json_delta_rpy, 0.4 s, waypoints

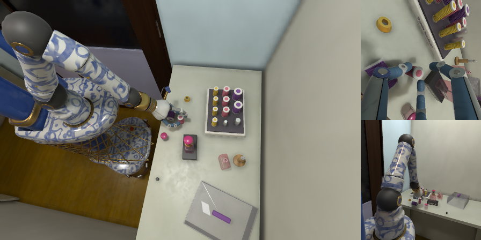R 554 -21 68, 68 -3 -73, 33 -88 35, 43, tips 0 -30 147, 25 14 147, -26 15 146. Base. Camera 644 -327 831, -11 35 -93, 99 3 -10

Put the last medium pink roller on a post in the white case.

{"arm": {"position": {"x": 5.3, "y": 0.3, "z": -4.6}, "rotation": {"roll": 0.0, "pitch": -0.2, "yaw": -0.1}, "grip": 0.19, "thumb": {"thumb_x": 0.0, "thumb_y": 7.6, "thumb_z": 0.1}, "index": {"index_x": -5.1, "index_y": -2.8, "index_z": 0.0}, "middle": {"middle_x": 7.5, "middle_y": -3.8, "middle_z": 0.4}}, "base": {"forward": 0.2, "left": 0.0, "turn_left": 0.0}}
